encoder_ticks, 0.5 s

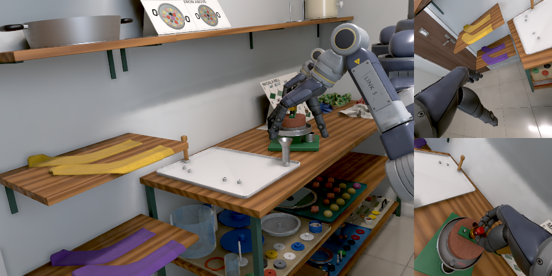R joints 91 79 -76 82 90 -65 -16, 467 -510 204, 3 6 -100, 100 6 3, 16, tips 16 30 124, 23 65 126, 5 58 124, -10 43 56, -22 41 51. L joints -93 -67 145 127 82 -114 20, 322 350 308, 0 0 -100, -100 0 0, 96, tips 15 12 123, 21 -106 124, 4 -106 125, -13 -107 122, -28 -104 102. Torso joints 580. Base. Camera 198 1249 567, 36 -89 -27, -93 -35 -9
3082,2949,1184,2982,3073,1307,1871,16,16,30,124,23,65,126,5,58,124,-10,43,56,-22,41,51,992,1290,3696,3493,2982,754,2280,96,15,12,123,21,-106,124,4,-106,125,-13,-107,122,-28,-104,102,580,0,0,2048

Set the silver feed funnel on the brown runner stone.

3080,2958,1193,2983,3078,1298,1877,25,16,26,125,24,67,126,6,67,126,-10,39,64,-21,39,59,992,1290,3697,3494,2982,754,2279,96,15,12,123,21,-106,124,4,-106,125,-13,-107,122,-28,-104,102,580,0,0,2048
